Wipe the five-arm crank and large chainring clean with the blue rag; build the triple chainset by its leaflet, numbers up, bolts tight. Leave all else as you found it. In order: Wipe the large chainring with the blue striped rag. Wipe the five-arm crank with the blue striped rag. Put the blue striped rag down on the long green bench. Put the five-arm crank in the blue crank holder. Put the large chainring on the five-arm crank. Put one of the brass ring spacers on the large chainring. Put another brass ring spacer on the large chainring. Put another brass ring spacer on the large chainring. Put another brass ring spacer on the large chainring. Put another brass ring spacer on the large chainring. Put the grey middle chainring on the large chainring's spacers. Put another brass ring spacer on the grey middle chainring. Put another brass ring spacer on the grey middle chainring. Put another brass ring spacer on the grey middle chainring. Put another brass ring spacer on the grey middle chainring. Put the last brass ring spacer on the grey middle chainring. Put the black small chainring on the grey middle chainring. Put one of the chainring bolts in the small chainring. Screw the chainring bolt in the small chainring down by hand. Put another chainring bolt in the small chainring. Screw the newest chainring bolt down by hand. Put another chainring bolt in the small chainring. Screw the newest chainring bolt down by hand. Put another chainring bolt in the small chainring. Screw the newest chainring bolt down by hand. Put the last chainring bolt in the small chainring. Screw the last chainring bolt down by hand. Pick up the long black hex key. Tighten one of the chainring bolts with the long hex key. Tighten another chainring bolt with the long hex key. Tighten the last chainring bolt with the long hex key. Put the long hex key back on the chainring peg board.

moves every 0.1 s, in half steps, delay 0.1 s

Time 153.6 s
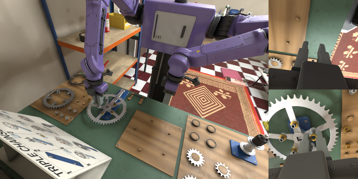C540 R461620363500600500410500543016e473497410 L545607360500600500543500591024e621513342

hold
R501508498
R499514497
R499520497
R501522498
R501522498
R503520499
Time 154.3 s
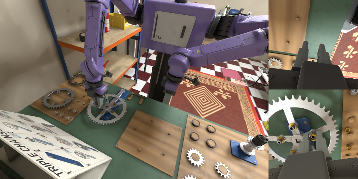C540 R460623363500600500410500543016e472499409 L545607360500600500543500590024e621513342

R503514499
R503506499500500500510
R501502498500500500509
hold
hold
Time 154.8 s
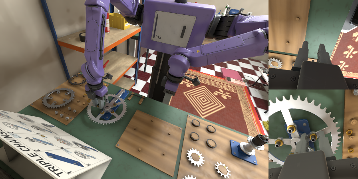C540 R460625363500600500410500543026e472501408 L545607360500600500543500590024e621513342

R502498501
R499482506
R495466517
R483464545
R471474574500500500504
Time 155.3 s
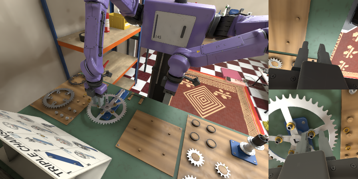C540 R459622365500600500410500543025e472498410 L545607360500600500543500590024e621513342

R459490602
R451498614500500500500
R450508618
R456518609
R471540579
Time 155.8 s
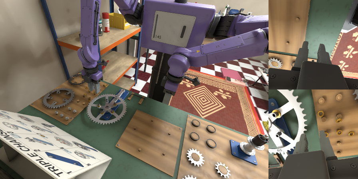C540 R450620387500600499410500543029e466490421 L545607360500600500543500590024e621513342

R486556544
R496548516
hold
hold
hold
